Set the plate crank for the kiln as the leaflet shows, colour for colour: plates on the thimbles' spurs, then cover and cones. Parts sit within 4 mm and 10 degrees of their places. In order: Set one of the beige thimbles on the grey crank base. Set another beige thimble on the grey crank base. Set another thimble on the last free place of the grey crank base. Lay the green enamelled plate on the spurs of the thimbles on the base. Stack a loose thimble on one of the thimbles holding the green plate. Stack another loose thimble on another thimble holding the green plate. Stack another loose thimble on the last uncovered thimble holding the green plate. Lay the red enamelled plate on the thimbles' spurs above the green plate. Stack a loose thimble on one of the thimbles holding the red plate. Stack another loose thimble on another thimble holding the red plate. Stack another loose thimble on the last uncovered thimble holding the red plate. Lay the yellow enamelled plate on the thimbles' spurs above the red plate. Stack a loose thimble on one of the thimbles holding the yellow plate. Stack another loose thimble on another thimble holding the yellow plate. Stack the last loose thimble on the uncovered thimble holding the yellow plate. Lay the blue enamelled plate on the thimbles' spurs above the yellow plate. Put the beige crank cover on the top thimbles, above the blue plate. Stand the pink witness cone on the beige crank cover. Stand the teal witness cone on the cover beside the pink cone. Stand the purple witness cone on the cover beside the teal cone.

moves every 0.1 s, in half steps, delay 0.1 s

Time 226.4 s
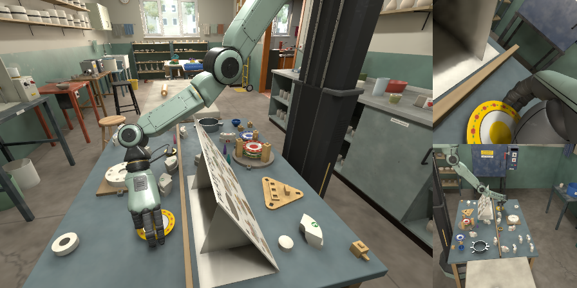C529 R453621349501600498533498405108t520492648i531619650m508619649r486549580e503519409

Rt500505501i500497501m500498501
Rt500514503i500493502m500494501r500500498
Rt500523504i499489502m500489501r500500496
Rt500525503i499488501m499487500
Rr500500497
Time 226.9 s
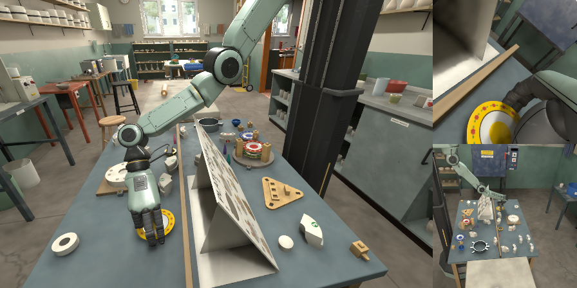C529 R453621349501600498533498405105t520493649i531617650m508618650r486549578e503519409

Rr500500497
Ri499489502r500500497
Rm500489501r500501497
Rr500501497
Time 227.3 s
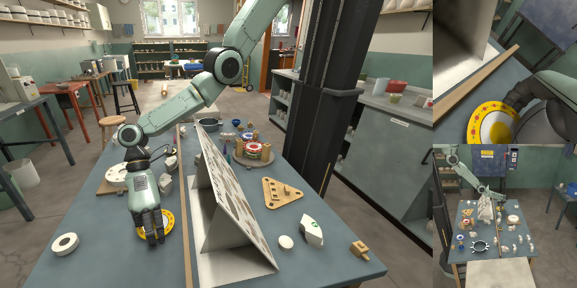C529 R453621349501600498533498406104t519494649i531617650m508617649r486549573e504519409

R502496501
R502474501r500501497
R499450502
R498436511500502500500
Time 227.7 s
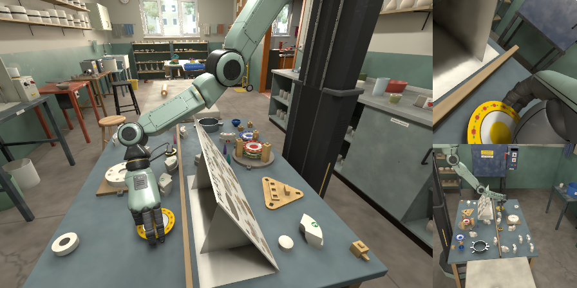C529 R453619350501600498533498405104t519494649i531617650m508617650r486550570e506522410

R497434521500504500500r500501498
R494436532500506500500
R486442559501510498500
R478450589501516498500
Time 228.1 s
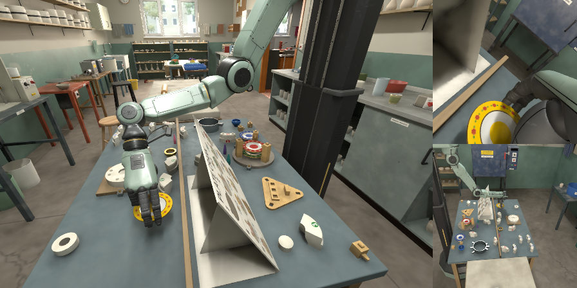C529 R452604354500600498530498405104t519494649i531617650m508617650r486551567e514528416

R472462608501518498500
R472472614501518498500
R474476615501520498500
R474476615501522498500
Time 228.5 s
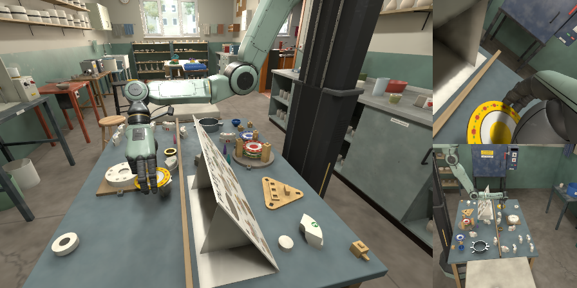C529 R447595376500600498517498402104t519494649i531617650m508617650r486551567e520532426

R475474614503528500500
R474472615502534501500
R477474612500542500500
R477476605503546500500
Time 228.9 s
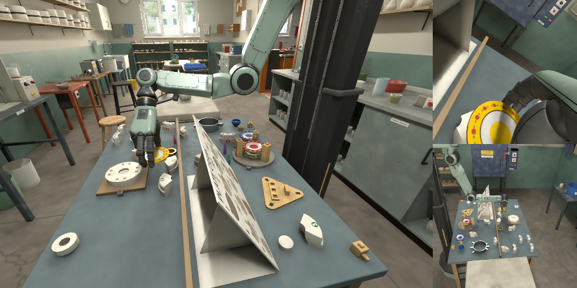C529 R442590401500600498496498400104t519494649i531617650m508617650r486551567e524534435

R483482581503538500500
R489486552503526500500
R495494524503514500500
hold
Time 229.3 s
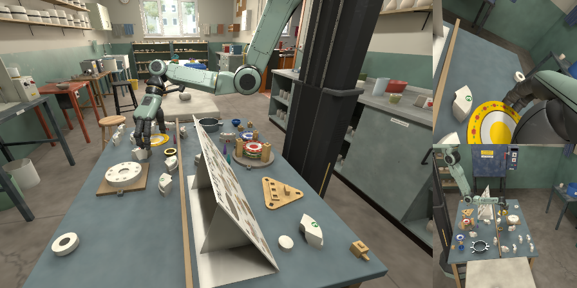C529 R438585420500600498468498405104t519494649i531617650m508617650r486551567e528535439

hold
hold
B498500500
B492500499
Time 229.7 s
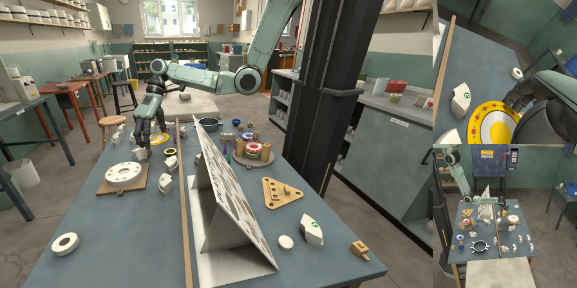C529 R438585420499600499466499406104t519494649i531617650m508617650r486551567e528535439

B483500498
B474500497
B467500496
B460500494
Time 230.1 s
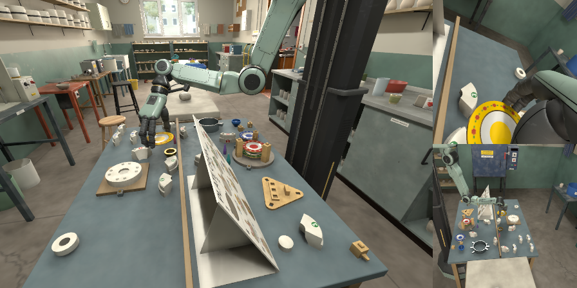C529 R444586423500600499466499406104t519494649i531617650m508617650r486551567e535535442

B455500493
Rt502523503i498488502m501488500 B449500493
B445500493
B442501493
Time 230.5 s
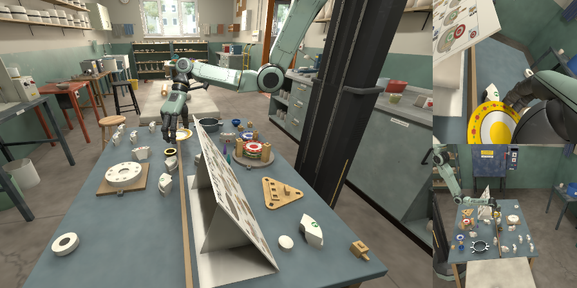C529 R463586431500600499464499407104t519494649i531617650m508617650r486551567e554535448

B440501492
B439500494
B440500494
B442501492
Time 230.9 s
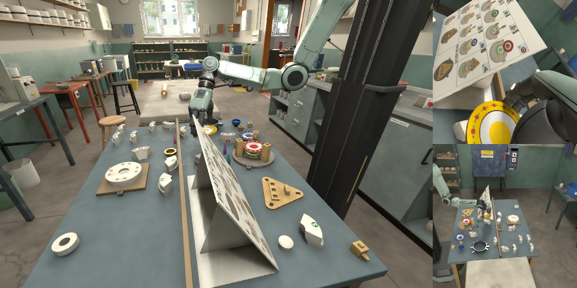C529 R489585442499600499462499407104t520494649i530617650m508617650r486551567e580535457

Rt500523502 B444501492
B448500495
B453500496
B459500495
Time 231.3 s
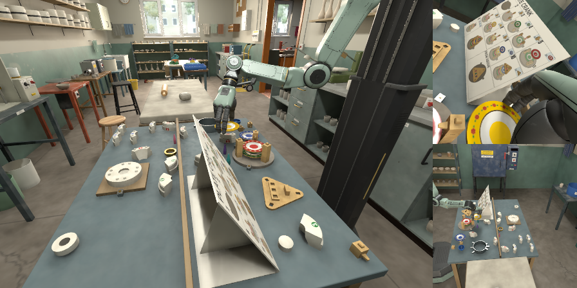C529 R513585451499600499460499408104t520494649i530617650m508617650r486551567e604535464

B466500495
B474500497
B481500497
B489500498
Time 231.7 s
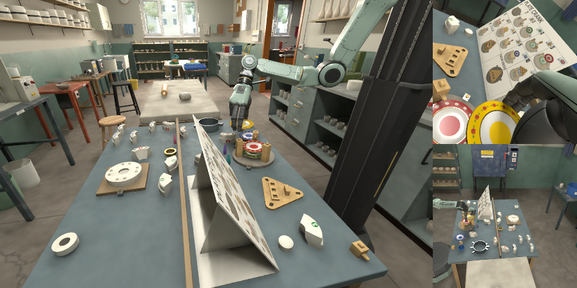C529 R528585456499600499459499409104t520494649i530617650m508617650r486551567e619535468

Rt499523502
hold
hold
hold
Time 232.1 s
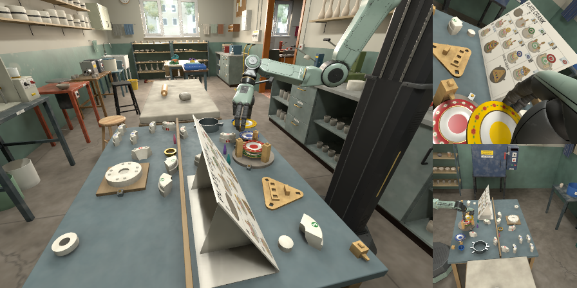C529 R530585458499600499459499409104t520494649i530617650m508617650r486551567e622535469

hold
R514500491497508500500
R527506477497518500500
R540514462500526500500
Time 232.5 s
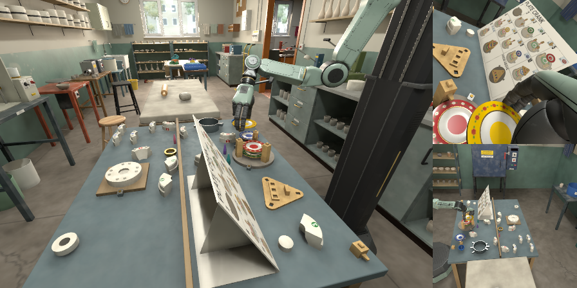C529 R531585457499600498456498410104t519494649i530617650m508617650r486551567e624536469

R546516454500530500500
R541512461500528500500
R529508474500520500500
R514504488500510500500
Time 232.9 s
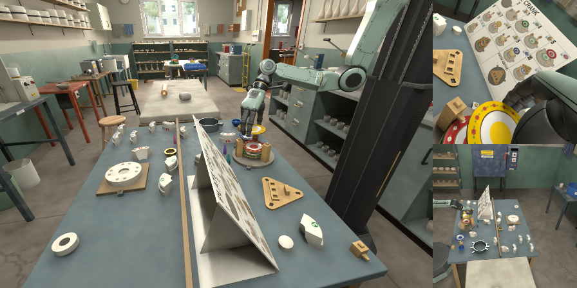C529 R540589448499600499439499421104t519494649i530617650m508617650r486551567e640539464

R502502497
hold
hold
hold
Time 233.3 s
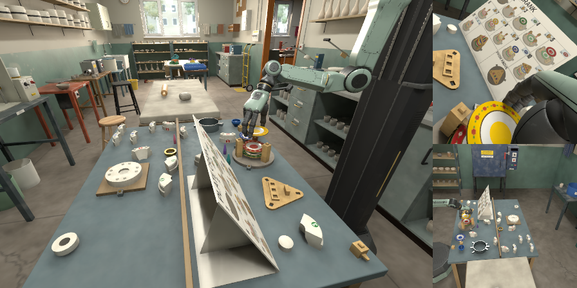C529 R542589446499600499435499424104t519494649i530617650m508617650r486551567e643540463

hold
hold
hold
R500524500500500503500
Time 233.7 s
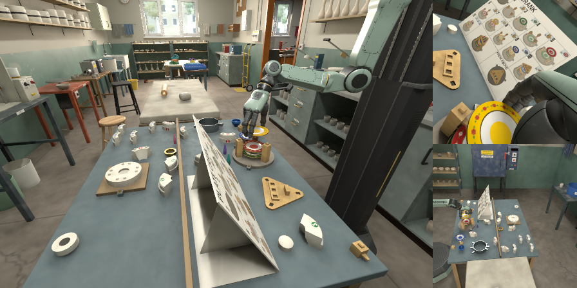C529 R542589446499600499435499424104t519494649i530617650m508617650r486551567e643540463

R500546500502500504500
R500546500
R498534499
R500528500
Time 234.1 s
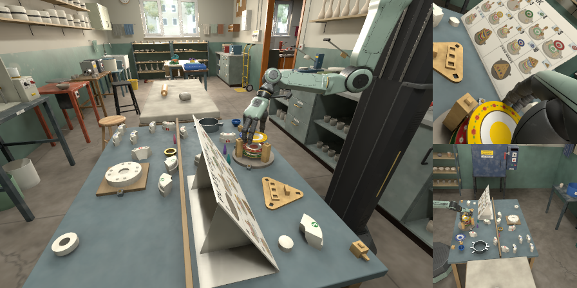C529 R541598446498600500435498424104t519494649i530617650m508617650r486551567e644540463

R500524500499500502500
hold
R500502500
hold
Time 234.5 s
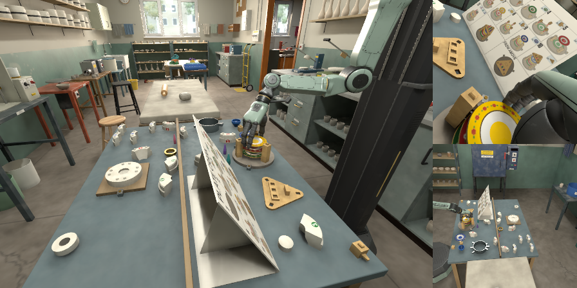C529 R541602446497600499435497424104t519494649i530617650m508617650r486551567e644540463

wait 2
Rt500512502i500494501m500494500
Rt499500500i500499500m500499500
Rt500499500i500501500m500501500
hold
Rt500500501i500501500m500501500
Ri500501500m500501500
Rt500496499m500506500r500500501
R500498500t501495499i500503500m500507500r500498506
R500484500i500504500r500497508
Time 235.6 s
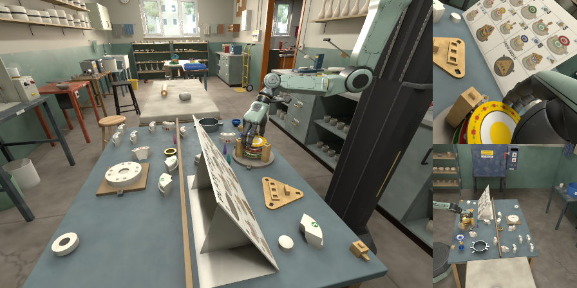C529 R541602446497600499435497424110t519491648i531620650m508620650r486551567e644540463

R500468500t500499500i500504499r500497508
R500452500r500499506
R500442500r500500504
R500450500i500504499
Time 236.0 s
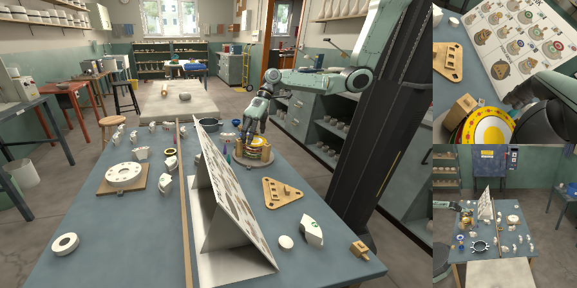C529 R541595446497600499435497424115t519487647i531621650m508626650r486548577e644540463

R500464500r500500502
R500482500r500500501
hold
hold
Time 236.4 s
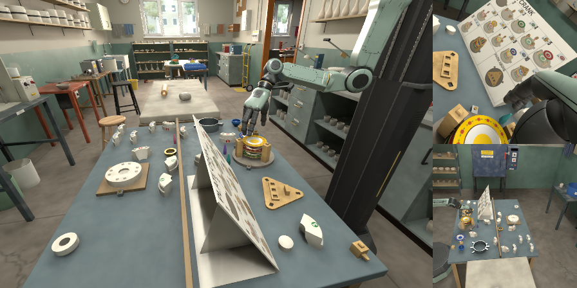C529 R541587446497600499435497424115t519487648i531625649m508626650r486548580e644540463

R501504523500506500500t500501501i500496501m500498500
R503510550500512500500t500505501i500493501m500495500
R506516579501520498500t500507501i500490500m500492500
R509520603501526498500t500509501i500490500m500490500
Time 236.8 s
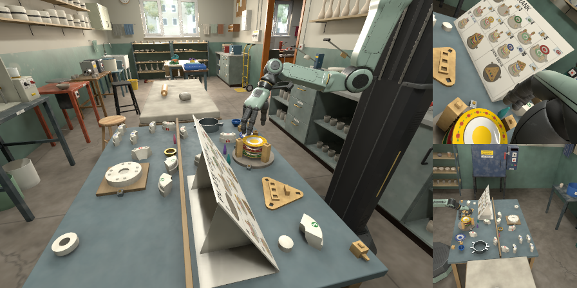C529 R542588451497600499432497427113t519489648i531621650m508624650r486548580e645540463

R510522612501528498500t500510500i500490500m500489500
R510524614501530498500t500511500i500490500m500489500
R510524614501530498500t500511500i500490500m500489500
R511522617503530500500t500511500i500490500m500489500
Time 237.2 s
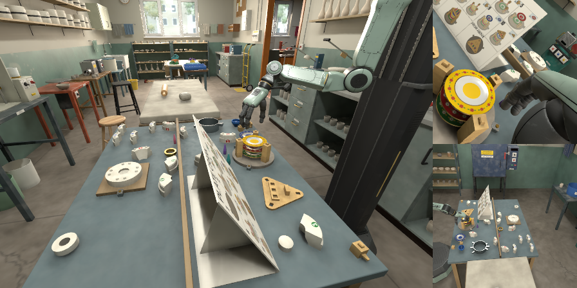C529 R544593475498600499418498443088t520502649i531607650m508610650r486548580e647540464

R511522617503530500500t500511500i500490500m500489500
R509522616502530497500t500510500i500489500m500489500
R508522618502530497500t500510500i500490500m500489500
R509524616501530498500t500509500i500495500m500495500
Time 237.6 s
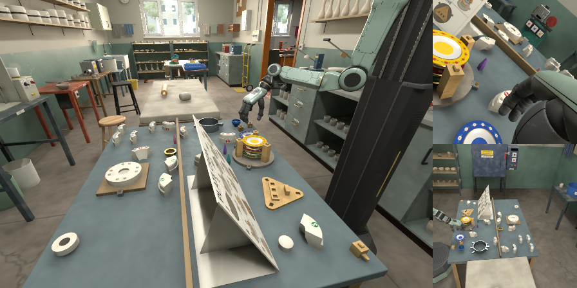C529 R547598501499600499407499463061t520515649i531594650m508596650r486548580e644540468

R509522613503528500500t500502500i500497500m500495500
R509520606503528500500t500503500
R507516585501522498500t500501500i500497500
R503510557501514498500t500508499i500495499m500496499r500500498
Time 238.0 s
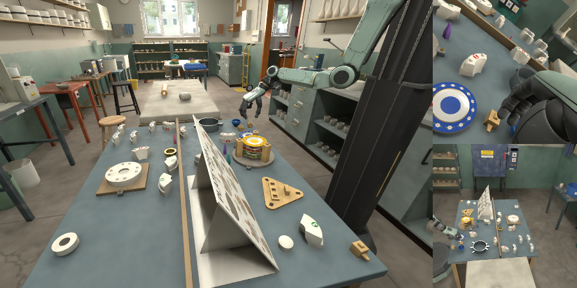C529 R549603526499600499401499485047t520522649i531588650m508588650r486548580e639538475

R501504528503508500500t500502500i500500499m500500499r500500501
Ri500502500m500501500r500500501
R501500498503500500500r500500501
hold
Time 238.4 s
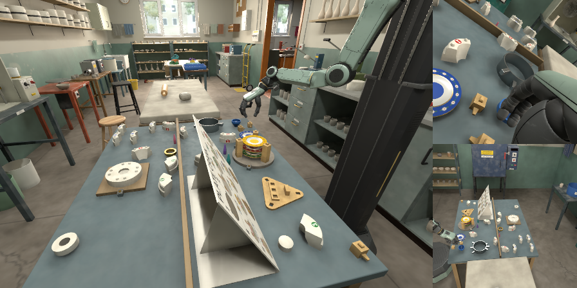C529 R550604534500600499400500492042t519526649i531586649m508587649r486548580e637538479

Rt500499500
hold
hold
hold
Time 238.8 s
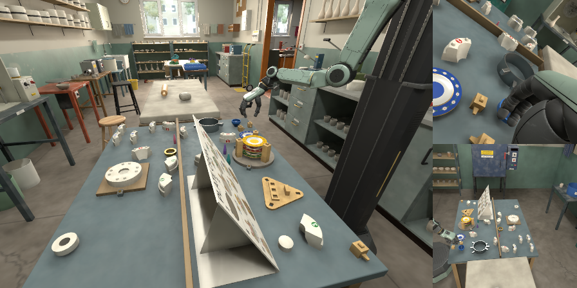C529 R550604534500600500400500491044t519525649i531588650m508588650r486548580e638538478

R500520500t500504500i500496500m500497500
R500542500t500503500i500499500m500499500
R500554500t501510498i500496499m500496499r500500498
R500558500t500502500i500498500m500498500r500500499
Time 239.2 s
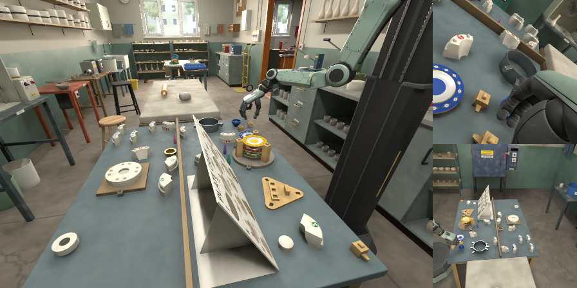C529 R550609534500600500400500491039t519527649i531585650m508586650r486548580e637538479

R500548500t500504500i500498500m500498500
R500530500t500509498i499495499m500496499r500501498
R500514500t500499500i500499500m500500501r500500501
Rt500496501m500500501
